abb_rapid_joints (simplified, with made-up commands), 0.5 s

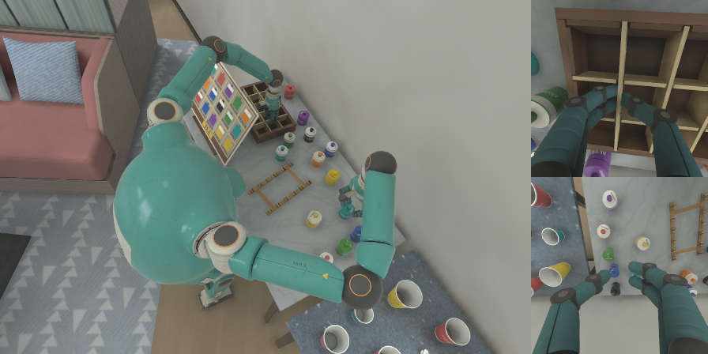R joints 103 77 -68 103 108 -101 -38, 440 -264 1109, -1 -1 -100, 0 100 -1, 25, tips 0 -21 145, 12 20 147, -12 20 147. L joints 100 64 -120 75 -57 55 105, 524 357 834, -4 -8 -100, 1 100 -8, 0, tips 0 8 145, 12 -7 146, -12 -8 146. Torso joints 473. Base. Camera -72 -479 1970, 32 42 -85, 87 -48 9
T_ROB_R: MoveAbsJ [103.1,76.9,-68.3,103.1,108.5,-100.9,-38.4], v10, fine, tool0;
T_ROB_R: g_MoveTo 24.6;
T_ROB_R: Set_thumb [0.0,-21.3,145.3];
T_ROB_R: Set_index [11.5,20.4,146.7];
T_ROB_R: Set_middle [-11.5,20.4,146.7];
T_ROB_L: MoveAbsJ [100.1,63.9,-119.7,75.1,-57.2,54.5,105.5], v10, fine, tool0;
T_ROB_L: g_MoveTo 0.0;
T_ROB_L: Set_thumb [0.0,8.2,144.7];
T_ROB_L: Set_index [11.5,-7.3,146.3];
T_ROB_L: Set_middle [-11.5,-7.7,145.9];
Set_torso [472.9];
Set_base [0.0,0.0,0.0];

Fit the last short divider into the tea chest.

T_ROB_R: MoveAbsJ [103.1,76.9,-68.2,103.1,108.5,-100.9,-38.4], v10, fine, tool0;
T_ROB_R: Set_thumb [0.0,-21.8,144.7];
T_ROB_R: Set_index [11.5,20.8,146.9];
T_ROB_R: Set_middle [-11.5,20.8,147.0];
T_ROB_L: MoveAbsJ [99.3,63.5,-119.7,74.7,-57.2,53.9,105.3], v20, fine, tool0;
T_ROB_L: g_MoveTo 6.8;
T_ROB_L: Set_thumb [0.0,13.4,144.8];
T_ROB_L: Set_index [11.5,-12.2,146.3];
T_ROB_L: Set_middle [-11.5,-12.6,146.0];
Set_base [0.1,0.0,0.0];
